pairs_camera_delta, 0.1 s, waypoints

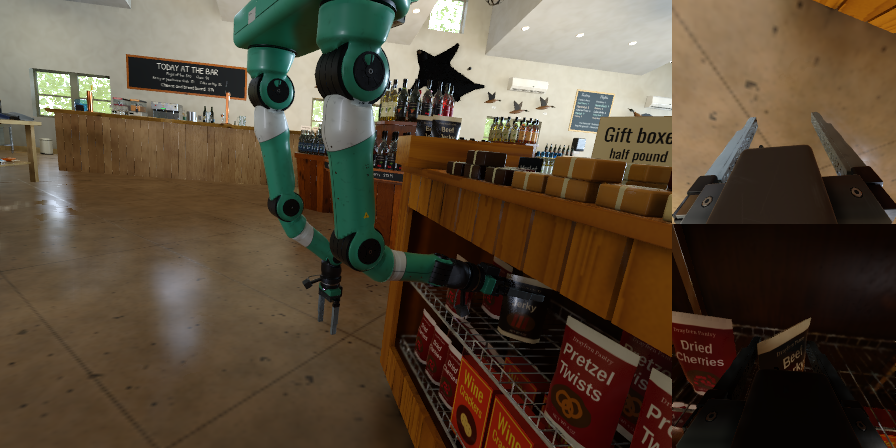R 461 161 877, 95 23 20, 15 22 -96, 67. L -31 335 1216, -9 97 22, 49 23 -84, 80. Base. Camera 896, 9 -97 -22

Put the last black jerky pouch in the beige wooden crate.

R: position x=+2 y=+2 z=-2 rotation rx=+0.0 ry=-0.5 rz=+0.2 grip=-25 | L: position x=-1 y=+0 z=+0 rotation rx=+0.0 ry=+0.0 rz=+0.0 | base forward=+0 left=+0 turn_left=+0.0
